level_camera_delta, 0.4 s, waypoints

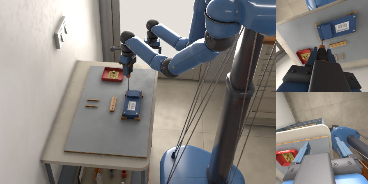R 89 1366 1845, 0 100 0, 100 0 -10, 86. L -51 1279 1582, 0 100 0, -53 0 -85, 33. Base. Camera 1468, 0 67 74, 100 0 0

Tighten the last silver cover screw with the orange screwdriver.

R499500500500500500500 L499494499500464500468 B500500500
